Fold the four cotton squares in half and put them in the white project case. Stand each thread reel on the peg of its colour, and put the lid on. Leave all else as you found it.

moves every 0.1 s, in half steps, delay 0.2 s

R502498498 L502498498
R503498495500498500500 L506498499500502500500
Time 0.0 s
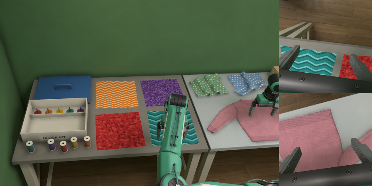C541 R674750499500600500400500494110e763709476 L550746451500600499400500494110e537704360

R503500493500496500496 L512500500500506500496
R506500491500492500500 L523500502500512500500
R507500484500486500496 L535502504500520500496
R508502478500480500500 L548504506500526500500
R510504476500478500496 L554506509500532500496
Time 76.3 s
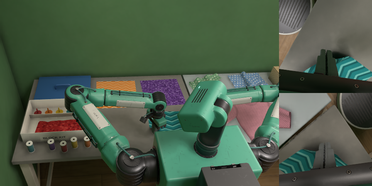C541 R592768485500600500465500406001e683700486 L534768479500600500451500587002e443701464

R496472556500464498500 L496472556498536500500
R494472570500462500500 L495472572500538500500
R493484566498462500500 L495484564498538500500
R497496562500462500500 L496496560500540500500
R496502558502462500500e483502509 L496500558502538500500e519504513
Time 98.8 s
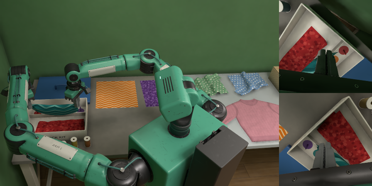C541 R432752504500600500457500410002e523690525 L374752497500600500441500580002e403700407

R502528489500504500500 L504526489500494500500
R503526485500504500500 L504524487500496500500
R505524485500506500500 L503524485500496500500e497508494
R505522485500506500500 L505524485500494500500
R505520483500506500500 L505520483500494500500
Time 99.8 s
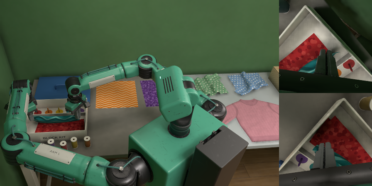C541 R433767498500600500448500414002e521698525 L374767491500600500433500574002e400707400

R506520479500504500500 L504520479500496500500
R505520481498504500500 L504520479500496500500
R505520481498504500500 L504520479500496500500
R505520481500504500500 L505518481500496500500
R505518483500504500500 L503516483500496500500
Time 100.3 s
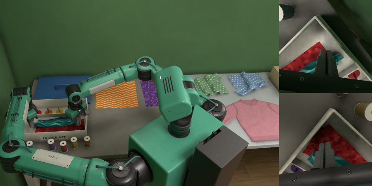C541 R433774492500600500445500417002e519701524 L375774485500600500430500571002e399710394

R503516485500504500500 L503516485
R504516487500504500500 L504516487498496500500
R504516487 L504516487
R502512489500502500500 L505512491500496500500
R503508493 L503508493
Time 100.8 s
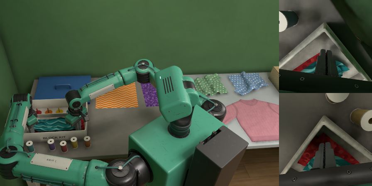C541 R434779488500600500442500419002e518704522 L375779480500600500427500569002e398712390

R504504497500502502500 L503502495
R504500499
hold
hold
hold
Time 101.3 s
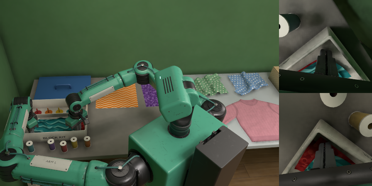C541 R434782486500600500441500420002e517705522 L376782479500600500426500567002e398713388

R502498500500500500505 L502496500500500502505
hold
R504496499500500500507 L502498500500500500507
hold
L504496499
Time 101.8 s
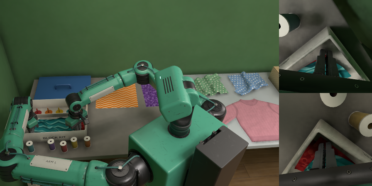C541 R434782486500600500441500420010e517705522 L376782479500600500426500567010e398713388

hold
R502496500500500500505 L502494500500500500504
R502494500 L502492500
R502488500e497494496 L502488502
R504480499e500488498 L504480499
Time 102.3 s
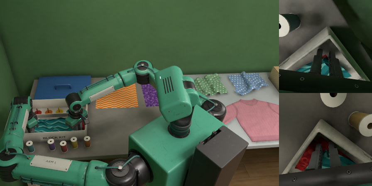C541 R434781486500600500441500420015e517705522 L376781479500600500426500567014e398713388

R504474499e500486498 L504472499e501486504
R502468502 L504468499
R501460504 L505460503
R499450506 L505450505
R499442508 L508444509
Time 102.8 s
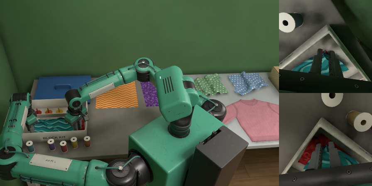C541 R434775486500600500441500420015e518701522 L376775479500600500426500567014e397710388

R501442508 L508440511
R508446513 L511444514
R516450522e516472509 L514450520e505476528
R521458525 L514458522
R520468521 L514468520
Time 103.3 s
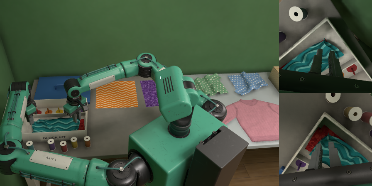C541 R434760489500600500441500420015e520694523 L377760482500600500426500568014e398705390

R515482514 L508480513
R507492505
hold
hold
hold
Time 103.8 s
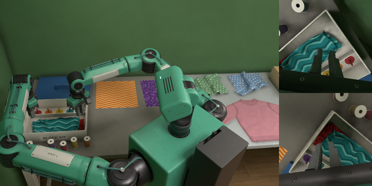C541 R437755493500600500441500419015e524690526 L379755486500600500426500567014e399701394

L505502503500506500500
L503510508500514500504
L504516513500524502500
L505522515500530502506
L503524516500530500500
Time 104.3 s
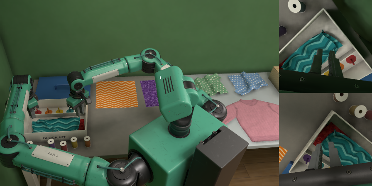C541 R437755493500600500441500420015e524690526 L379757487500600500431500573018e399702395

L503522518500530500500
L503522518500532500500
L503524518500532502504e507512525
L503524518500532502500e507510527
L505522517500532500503e508510525
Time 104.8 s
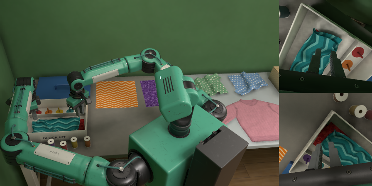C541 R437755493500600500441500420015e524690526 L379764492500600500456500590024e400706400

L503524516500530500500
L503522516500530502500
L504516513500524502500
L504510509500516500500
L503504506500508500500
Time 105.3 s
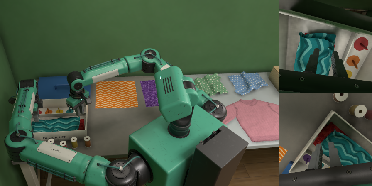C541 R437755493500600500441500420015e524690526 L380771497500600500485500599027e402708405

hold
hold
hold
L500506498500500500497
L497514496500500500495
L497518494
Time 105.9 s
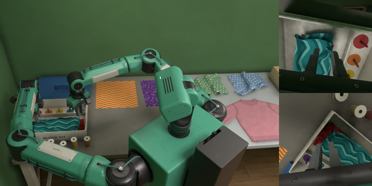C541 R437755493500600500441500420015e524690526 L380772498500600500490500599027e402710407

L499516494
L500514498
L502512500
L504510499
L504506499
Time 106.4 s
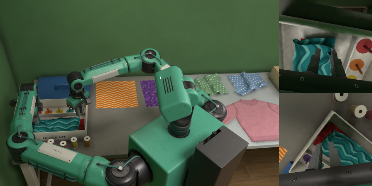C541 R437755493500600500441500420015e524690526 L378777497500600500490500599022e402712407

L502502500
hold
hold
L504496499500500500493
hold
L502498500
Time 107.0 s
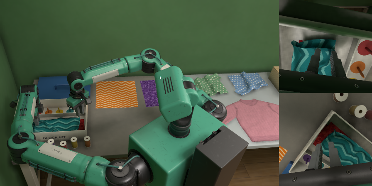C541 R437755493500600500441500420015e524690526 L379779497500600500490500599022e402713407

hold
hold
L504496499500500502494
hold
hold
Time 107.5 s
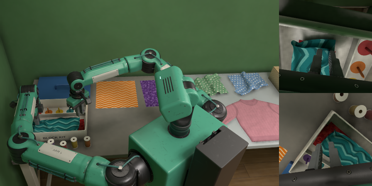C541 R437755493500600500441500420015e524690526 L379779497500600500490500599009e402713407

L502498500
L502498500500500500491
hold
hold
hold
hold
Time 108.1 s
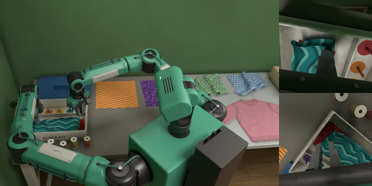C541 R437755493500600500441500420015e524690526 L379779497500600500490500599000e402713407

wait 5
L504492499
L504488499500500500510
L506484499500500500506
L508482499500500500524
L510480500
L512480500500500500528
L510486500
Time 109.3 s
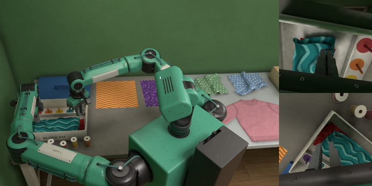C541 R437755493500600500441500420015e524690526 L379777497500600500490500599002e402712406

L506490499
L504494499
hold
hold
hold
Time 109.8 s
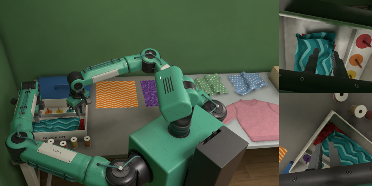C541 R437755493500600500441500420015e524690526 L381774497500600500490500599030e402711406

hold
L498504500500500500505e504498509
L494510501500500500511
L492514501
L492518501
L494516501
L498512500
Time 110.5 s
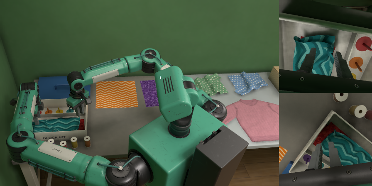C541 R437755493500600500441500420015e524690526 L379776497500600500490500599041e402711407

L502512498
L504512497
L502508500
L502502500500500500490
L502498502
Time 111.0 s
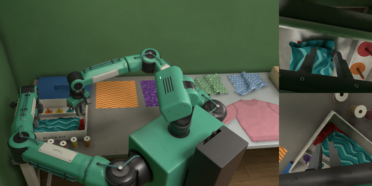C541 R437755493500600500441500420015e524690526 L378781497500600500490500600041e403714407

L502498502500500502490
L503498504
L503496504500500500490
L503496504
L503498504500500500494
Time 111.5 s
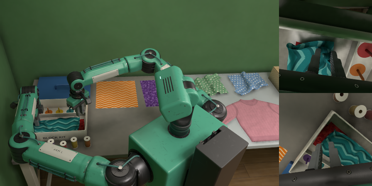C541 R437755493500600500441500420015e524690526 L378782498500600500490500600021e403714408

L503498504500500500494
hold
hold
hold
hold
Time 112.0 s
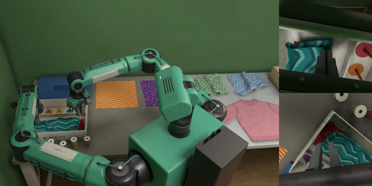C541 R437755493500600500441500420015e524690526 L378782499500600500490500600002e403714409

hold
L502496502
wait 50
L500494500
L496492503
L495488507
L493488507
